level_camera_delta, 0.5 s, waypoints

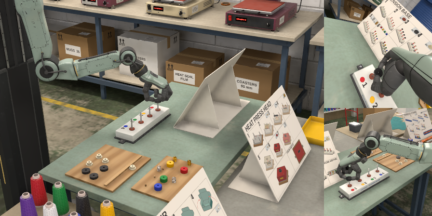R -35 911 1947, 0 100 0, 100 0 1, 14, tips 22 33 129, 23 79 130, 8 53 81, -14 50 72. Base. Camera 988, -1 43 90, 100 2 0

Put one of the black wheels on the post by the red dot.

R499537500500500500497t500502499i500497499m500500501r500500501 B500500500
